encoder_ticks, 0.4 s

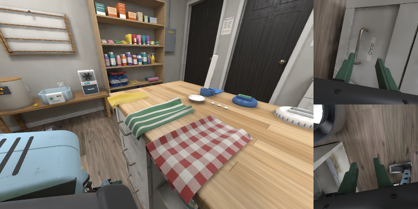R joints 49 109 -67 136 52 -38 -37, 240 -458 498, -1 -1 -100, -100 0 1, 31. L joints 23 75 -65 99 -58 -56 48, 285 529 351, 74 26 -61, 64 0 77, 41. Torso joints 151. Base. Head 55 25. Camera 251 75 1070, 52 74 -42, 82 -58 0
2605,3285,1283,3596,2638,1621,1622,31,2311,2900,1310,3178,1384,1406,2597,41,151,0,0,2048,2671,2334

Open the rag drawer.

2605,3285,1283,3596,2638,1620,1622,31,2319,2882,1313,3159,1382,1412,2589,37,151,0,0,2048,2671,2334
